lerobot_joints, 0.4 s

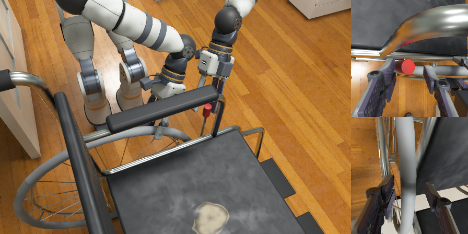R joints 109 -24 50 53 -101 -82 -9, 470 20 558, 34 -47 -81, 94 16 30, 50. L joints 118 54 56 111 -126 -27 84, 472 172 591, 41 -38 -83, 1 -91 42, 46. Torso joints 328. Camera 887 -139 1240, -51 28 -81, 40 91 6
{"right_j1.pos": 108.9, "right_j2.pos": -23.7, "right_j3.pos": 49.8, "right_j4.pos": 53.1, "right_j5.pos": -101.0, "right_j6.pos": -81.5, "right_j7.pos": -9.2, "right_grip.pos": 42, "left_j1.pos": 117.5, "left_j2.pos": 54.0, "left_j3.pos": 56.1, "left_j4.pos": 110.6, "left_j5.pos": -126.5, "left_j6.pos": -27.2, "left_j7.pos": 83.6, "left_grip.pos": 39, "t1.pos": 328.1}

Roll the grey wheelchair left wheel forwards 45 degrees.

{"right_j1.pos": 110.8, "right_j2.pos": -21.8, "right_j3.pos": 52.8, "right_j4.pos": 58.3, "right_j5.pos": -102.6, "right_j6.pos": -82.5, "right_j7.pos": -6.4, "right_grip.pos": 42, "left_j1.pos": 119.2, "left_j2.pos": 55.6, "left_j3.pos": 55.7, "left_j4.pos": 112.9, "left_j5.pos": -125.9, "left_j6.pos": -28.2, "left_j7.pos": 83.0, "left_grip.pos": 38, "t1.pos": 327.8}
